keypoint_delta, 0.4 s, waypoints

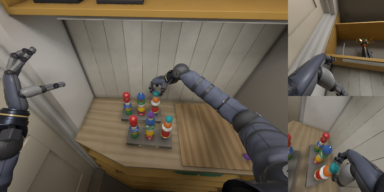R 74 547 527, 0 100 0, -77 0 63, 27, tips 11 26 123, 25 69 125, 6 67 125, -10 43 56, -22 42 51. L -293 233 327, 49 3 87, 48 82 -30, 96, tips 15 12 123, 21 -106 124, 4 -106 125, -13 -107 122, -28 -104 102. Camera 787, 0 73 68, 100 0 0

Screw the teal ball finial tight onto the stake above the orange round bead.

R500500501483501504516501492t515522493i497487496m500493497r500500500l501500500 L499500500
